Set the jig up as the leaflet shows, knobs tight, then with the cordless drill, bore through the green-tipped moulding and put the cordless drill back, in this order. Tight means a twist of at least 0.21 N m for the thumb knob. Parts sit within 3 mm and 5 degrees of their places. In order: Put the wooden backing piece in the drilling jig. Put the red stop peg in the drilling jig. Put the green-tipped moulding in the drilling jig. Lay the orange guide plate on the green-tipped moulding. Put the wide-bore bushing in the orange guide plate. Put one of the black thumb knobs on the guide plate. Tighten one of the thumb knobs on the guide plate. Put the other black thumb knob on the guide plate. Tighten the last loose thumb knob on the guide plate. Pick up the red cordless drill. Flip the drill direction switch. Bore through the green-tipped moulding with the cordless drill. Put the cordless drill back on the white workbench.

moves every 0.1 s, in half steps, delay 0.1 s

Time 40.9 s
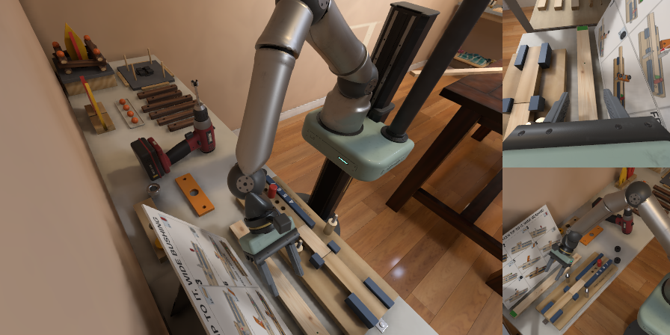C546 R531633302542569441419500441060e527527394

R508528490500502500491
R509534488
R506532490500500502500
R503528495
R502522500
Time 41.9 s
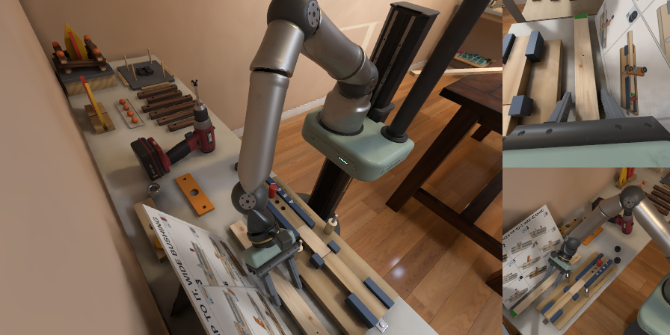C546 R533643300542569441419499442051e524534391

R500500500500500500460
R500500500500500500490
R500500500500500500490
R500500500500500500490
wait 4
R500476500
R502452500500498500500
R511444502500488502500
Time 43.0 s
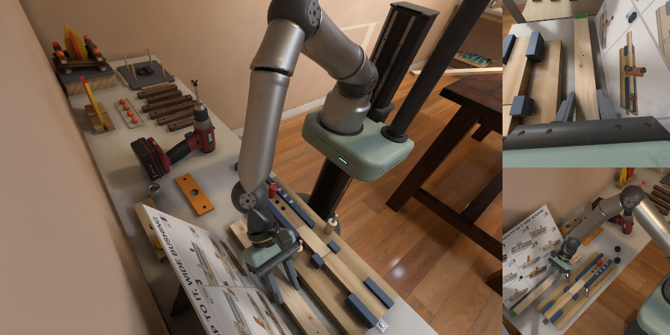C546 R533641300542569441419500442037e524532391

R519450502499478504500
R525460502497472505500
R531470503495466505500
R532474505495466505500
R534472505497466505500
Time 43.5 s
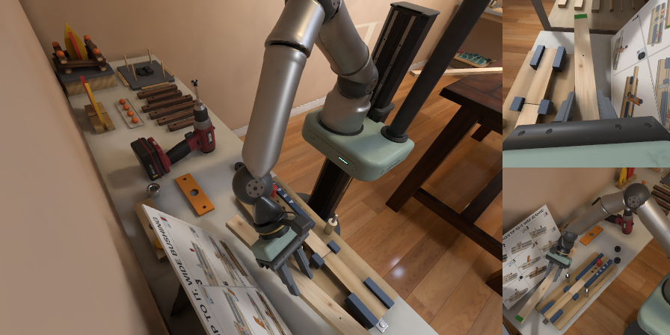C546 R538629300551570450434495425037e531525391

R536470504497464505500
R534472505495464505500
R534472506495466505500
R532472507497466503500
R530474505497466503500
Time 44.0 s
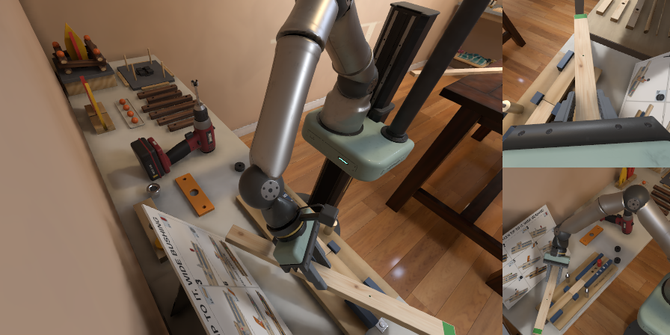C546 R548621302561572467463489408037e536523389

R526474504497466503500
R524476507496464501500
R522478507496464501500
R518480508496466501500
R516482509496466501500
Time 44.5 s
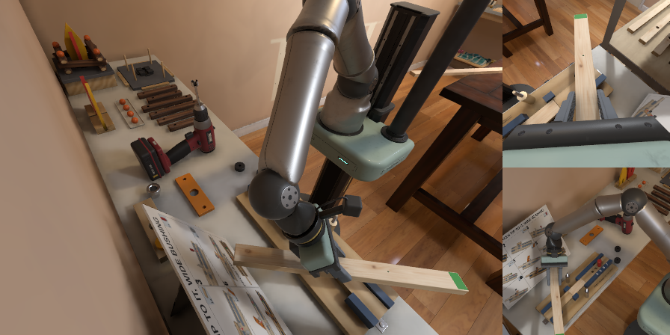C546 R555614304568573487497485401037e538523385

R512486508496466501500
R508488508496466499500
R508488508496464499500
R506490509496464499500
R504492507496466501500
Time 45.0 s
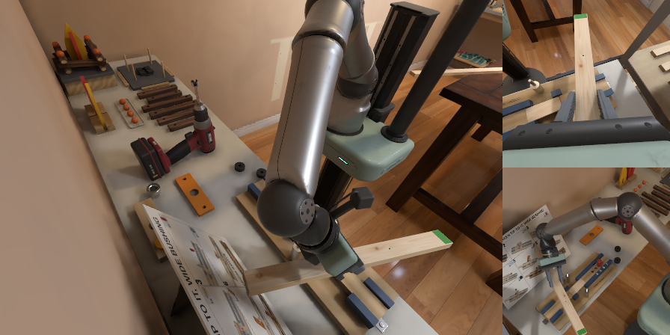C546 R558610306568573507530481407037e539527380

R500494508496466501500
R500496508496466499500
R500496508496466499500
R500498508496464499500
R499500506498464498500
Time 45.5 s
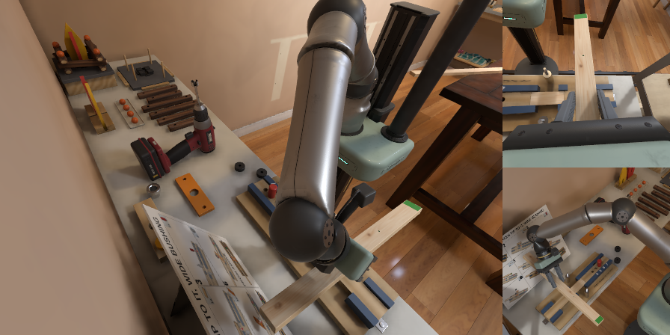C546 R559609309563573526559477423037e541532375

R497502507498466498500
R497502507498466498500
R497502507498466500500
R499504504498464500500
R501502504498464500500
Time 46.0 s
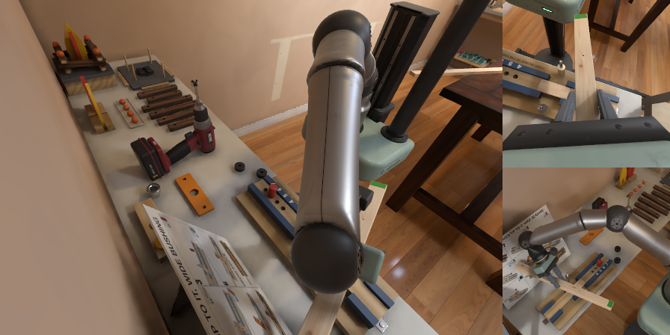C546 R558609311551574544582474448037e544537369

R501504504498464500500
R501506504498466500500
R503506503500466500500
R505506503500464502500e515512484
R506506501500464502500
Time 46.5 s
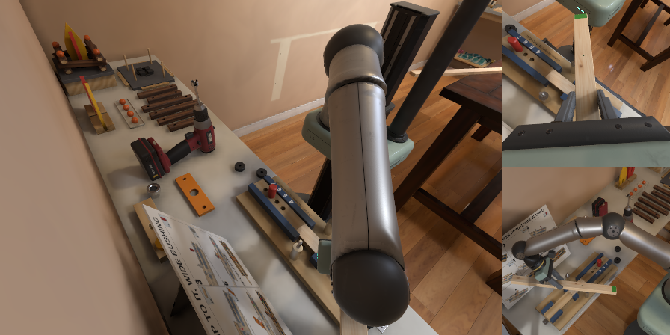C546 R558611312533575558594474480037e549540364

R506506501500466502500
R506508499500466502500
R508508498503464503500
R510508498503464503500
R512510497503466505500
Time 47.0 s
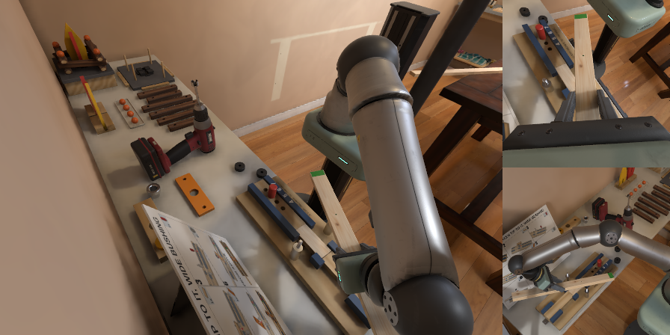C546 R560613312509575566596476514037e555542360

R510510498506466507500
R510510498506466507500
R512510497506466507500
R512510497506466509500
R510514498506470509500
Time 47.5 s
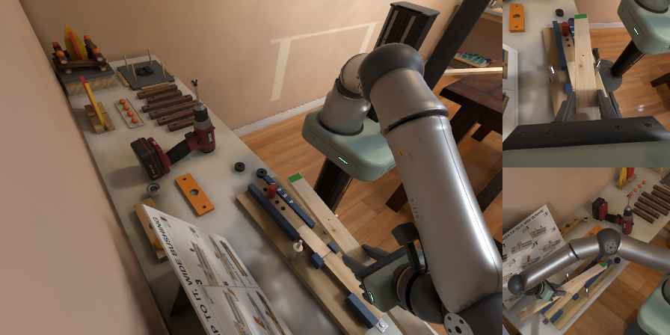C546 R563616311482572567588480544037e564543356

R505532497503480505500
R503552497503490503500
R502554500
R502544502500498500500
R500524500
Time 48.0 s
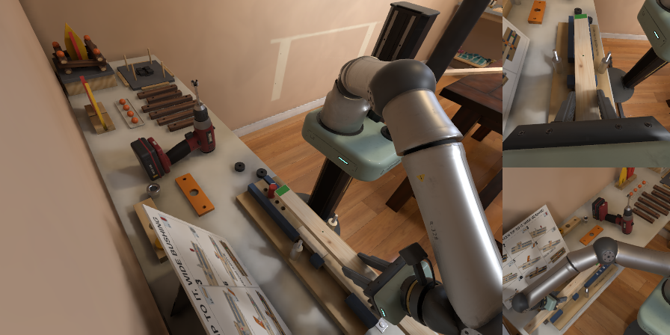C546 R565626310467568566580482557037e568548353

R500508500
hold
hold
R495504505
R492512510500502500500
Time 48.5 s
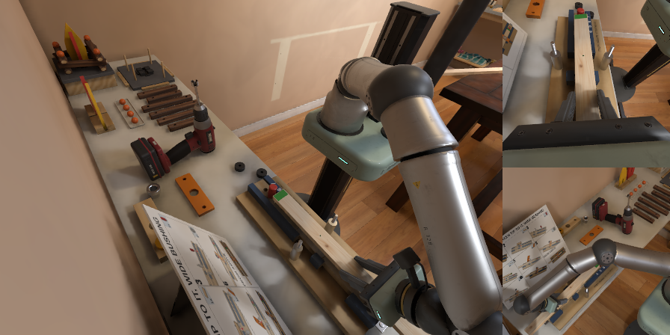C546 R565629311467568565579482558037e568550352

R495514507
R498514502
R500508498
R497504497
R497502497
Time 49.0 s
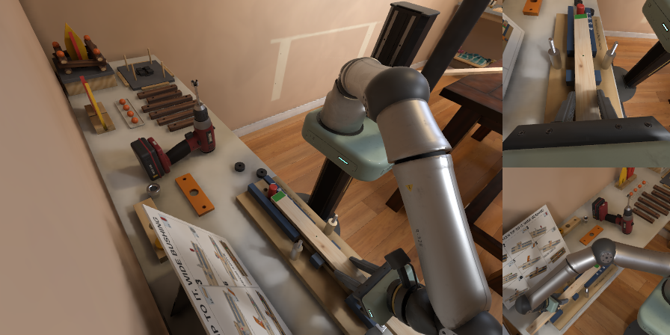C546 R563633312468568566580482557037e567551352

R495502497498500502500
R498502498495500507500
R500504500491500512500
R500506500489500515500
R500506502489500515500
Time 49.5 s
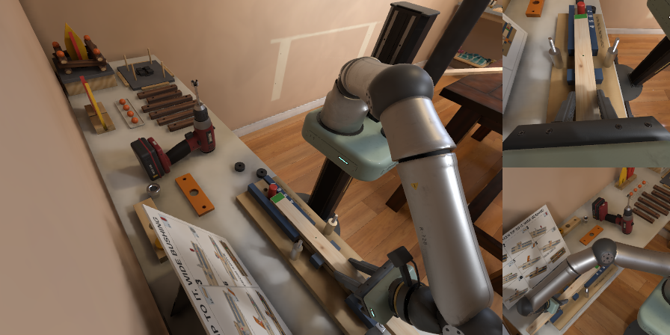C546 R563634311463569562581490558037e568549352

R498504502492500512500e501490504
R498502502495500507500
R499500504
R498500502
hold
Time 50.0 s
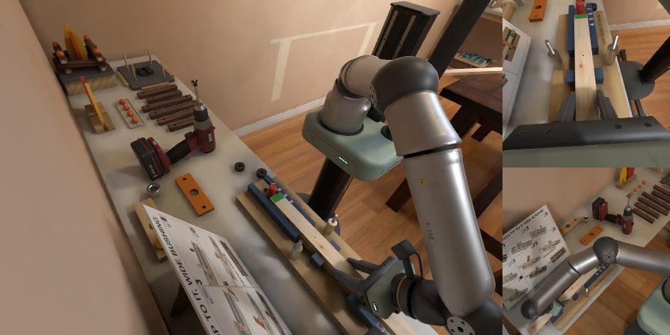C546 R563635312458570558581500559037e569547353

R500500500
hold
hold
R500500500500500500510
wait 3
R498488500
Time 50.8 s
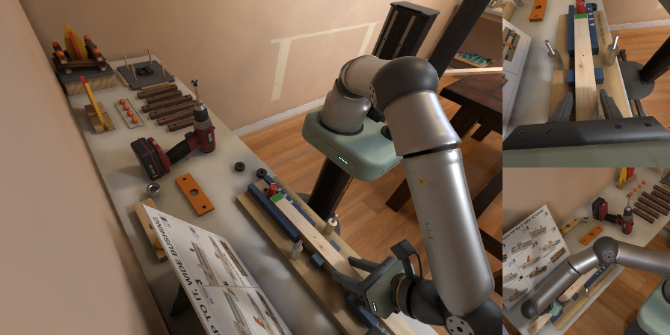C546 R563635312458570558581500559047e569547353

R498464502
R478454511498500500500
R444462525496496501500
R420474535496496501506
R412482539496496499500
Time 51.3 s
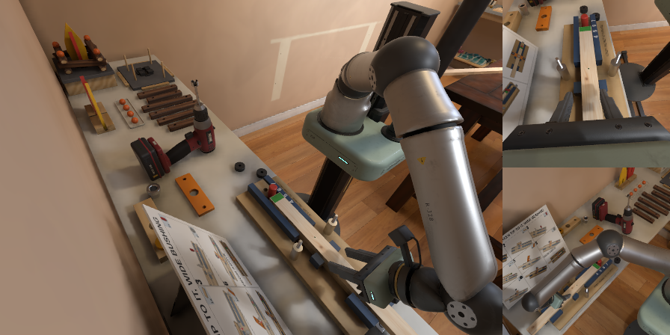C546 R557627315457570557580501560047e566539358

R410490539498496498505
R409494543498496500500
R412498545498496500505e456476541
R413498549
R413502551500500500505
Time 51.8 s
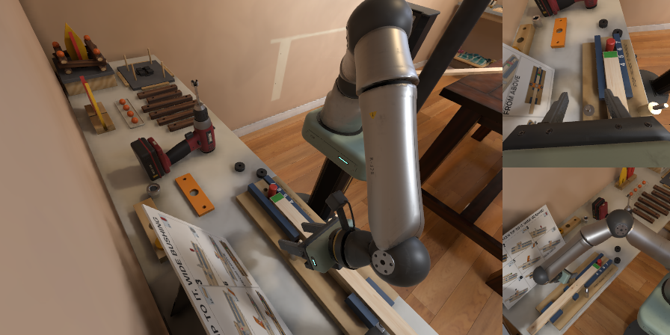C546 R532624326455572553578502563063e554529369

R416506552
R416510554500500502500
R418514556502500502500
R421516557504500501500
R419518558504502501500
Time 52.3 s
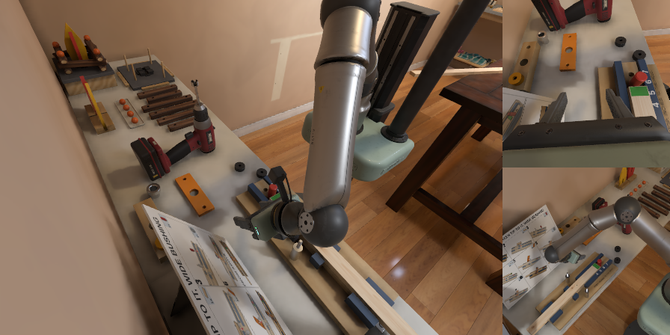C546 R508626341455571554578502563068e544525378

R421520557502502502503
R418520556505502503500e460514522
R420520555505504503500
R420520553505504503500
R431516547507502503500
